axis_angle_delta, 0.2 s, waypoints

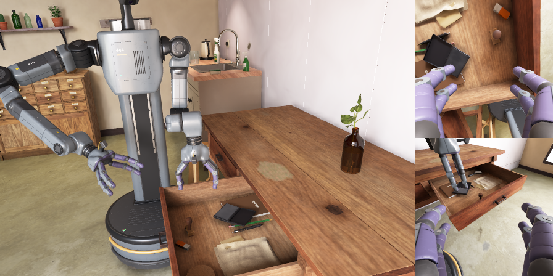R 509 -56 207, 50 72 -49, 82 -57 0, 151, tips 22 -88 176, 22 87 176, -22 87 176, -22 -87 176. L 551 231 164, 3 1 -100, -20 -98 -1, 119, tips 22 69 176, 22 -69 176, -22 -69 176, -22 69 176. Camera 1596 122 765, -92 14 -36, 17 98 -5

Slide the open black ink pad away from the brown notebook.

right position: -0.6 -2.3 1.0; rotation: -0.68 0.48 0.55 3.1; thumb: 0.0 0.0 0.0; index: 0.0 0.0 0.0; middle: 0.0 0.0 0.0; ring: 0.0 0.0 0.0
left position: 0.4 1.5 -1.2; rotation: -0.01 -0.10 1.00 9.5; gripper: 12.0; thumb: 0.0 0.0 0.0; index: 0.0 0.0 0.0; middle: 0.0 0.0 0.0; ring: 0.0 0.0 0.0
